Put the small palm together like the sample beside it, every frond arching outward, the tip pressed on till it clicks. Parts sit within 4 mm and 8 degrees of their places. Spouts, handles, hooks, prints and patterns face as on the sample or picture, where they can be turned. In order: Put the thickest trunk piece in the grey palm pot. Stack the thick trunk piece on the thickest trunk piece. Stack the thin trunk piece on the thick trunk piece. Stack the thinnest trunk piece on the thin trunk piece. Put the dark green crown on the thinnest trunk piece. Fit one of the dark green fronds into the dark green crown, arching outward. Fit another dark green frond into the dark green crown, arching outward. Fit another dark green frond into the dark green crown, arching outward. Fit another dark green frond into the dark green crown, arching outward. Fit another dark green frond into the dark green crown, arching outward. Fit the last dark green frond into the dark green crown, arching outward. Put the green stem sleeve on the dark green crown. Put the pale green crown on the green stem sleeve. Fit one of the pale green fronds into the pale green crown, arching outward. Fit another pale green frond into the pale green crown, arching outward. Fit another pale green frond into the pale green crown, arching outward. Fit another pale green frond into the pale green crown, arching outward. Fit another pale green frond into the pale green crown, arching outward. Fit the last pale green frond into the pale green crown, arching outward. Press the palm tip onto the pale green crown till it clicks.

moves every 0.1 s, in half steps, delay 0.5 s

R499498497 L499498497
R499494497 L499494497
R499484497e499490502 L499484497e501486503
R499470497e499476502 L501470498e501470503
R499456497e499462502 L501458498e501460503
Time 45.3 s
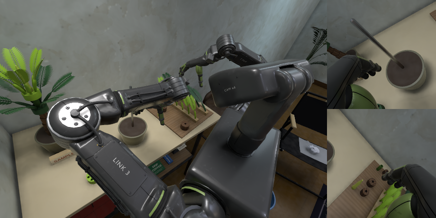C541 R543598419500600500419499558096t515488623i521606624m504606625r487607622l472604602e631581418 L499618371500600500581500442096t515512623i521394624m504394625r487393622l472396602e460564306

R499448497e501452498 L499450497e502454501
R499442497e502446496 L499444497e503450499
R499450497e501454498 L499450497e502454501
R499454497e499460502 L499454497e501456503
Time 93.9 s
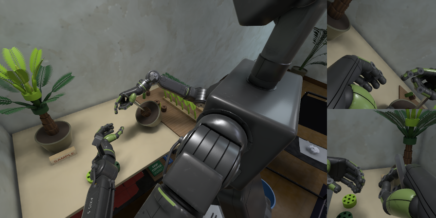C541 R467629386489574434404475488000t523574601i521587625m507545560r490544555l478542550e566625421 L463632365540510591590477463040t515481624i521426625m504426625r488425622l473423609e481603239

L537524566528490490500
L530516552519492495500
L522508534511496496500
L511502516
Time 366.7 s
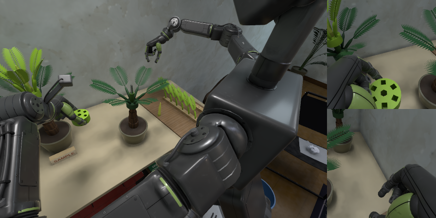C541 R494596463497592461400501509016t515526624i516569625m507544574r490540566l479539560e591554457 L438598349540586531561500421035t515487624i515419625m507455563r490457556l478459551e463581249

L558502602
L562514594
L557520579
L549522563
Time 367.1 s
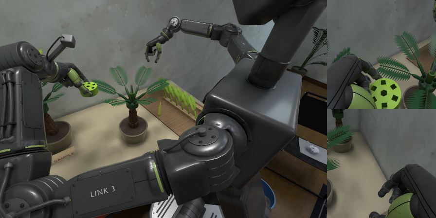C541 R494596464497592461400501509016t515526624i516569625m507544574r490540566l479539560e591554457 L443582369546587520542499409035t515487624i515419625m507455563r490457556l478459551e452581276

L538518543
L526512525
L513506510
hold
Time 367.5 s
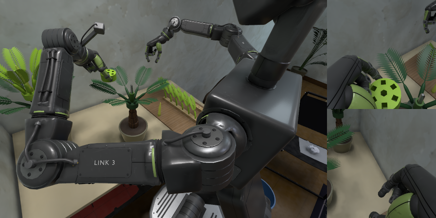C541 R494596464497592461400501509016t515526624i516569625m507544574r490540566l479539560e591554457 L455582392546587520541499409035t515487624i515419625m507455563r490457556l478459551e450580295

hold
hold
hold
hold
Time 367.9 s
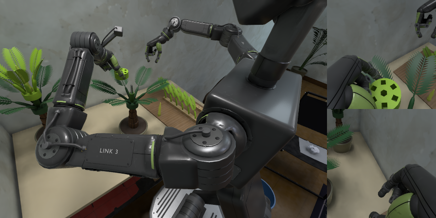C541 R494596464497592461400501509016t515526624i516569625m507544574r490540566l479539560e591554457 L463586402546587520541500409035t515487624i515419625m507455563r490457556l478459551e451582304

L501498494
hold
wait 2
L516498489
L530500480
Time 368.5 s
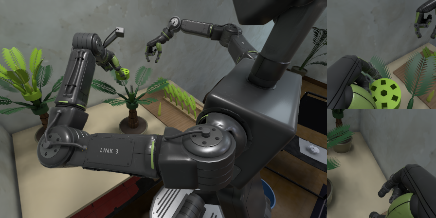C541 R494596464497592461400501509016t515526624i516569625m507544574r490540566l479539560e591554457 L464587403546587520541500409035t515487624i515419625m507455563r490457556l478459551e452582304

L540504474
L542508473
L530516480
L516522489
L507514494
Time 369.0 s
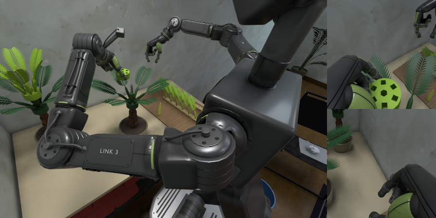C541 R494596464497592461400501509016t515526624i516569625m507544574r490540566l479539560e591554457 L465587402546587520541500409035t515487624i515419625m507455563r490457556l478459551e452583303

Lt502485498l500499500
hold
hold
L501500498t500485498
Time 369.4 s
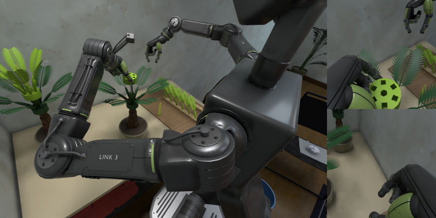C541 R494596464497592461400501509016t515526624i516569625m507544574r490540566l479539560e591554457 L473589398545587521541500409035t515487624i515419625m507455563r490457556l478459551e452585299

L503504499
L503508499
L501510498
L502510496
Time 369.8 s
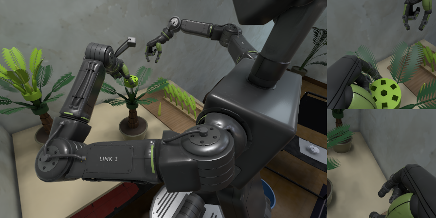C541 R494596464497592461400501509016t515526624i516569625m507544574r490540566l479539560e591554457 L474591398546587521541500409035t516487624i515419625m507455563r490457556l478458551e452587298

L502510496
L500510496
L499510497
L501508498
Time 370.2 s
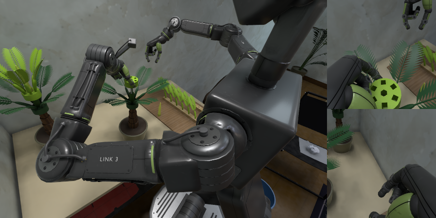C541 R494596464497592461400501509016t515526624i516569625m507544574r490540566l479539560e591554457 L474593398546587521541500409035t516487624i515419625m507455563r490457556l478458551e452587298

L501508498
L502506496
hold
hold
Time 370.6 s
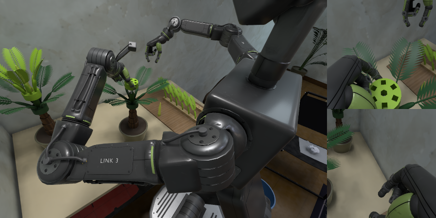C541 R494596464497592461400501509016t515526624i516569625m507544574r490540566l479539560e591554457 L474595398546587521541500409035t516487624i515419625m507455563r490457556l478458551e453589297

L501500498
L499508497
L499516497
L500520496
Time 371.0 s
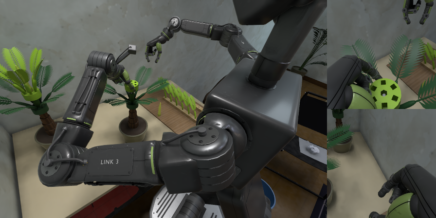C541 R494596464497592461400501509016t515526624i516569625m507544574r490540566l479539560e591554457 L474598398546587520541500409035t516487624i515419625m507455563r490457556l478458551e453590297

L502520496
L501518498
L501512498
L500506496
